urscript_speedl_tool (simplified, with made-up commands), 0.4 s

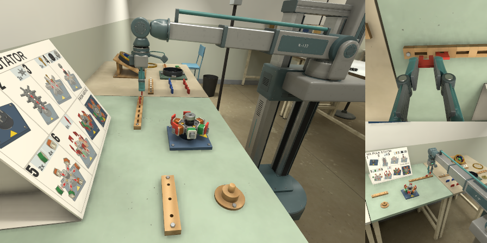R -154 278 822, -1 100 0, 15 0 -99, 23. Camera 1204, 3 47 88, 100 -7 0

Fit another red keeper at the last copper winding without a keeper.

speedl(in_tool([0.129, 0.174, -0.101, 0.00, -0.01, -0.31]), a=5)
rq_move(255)
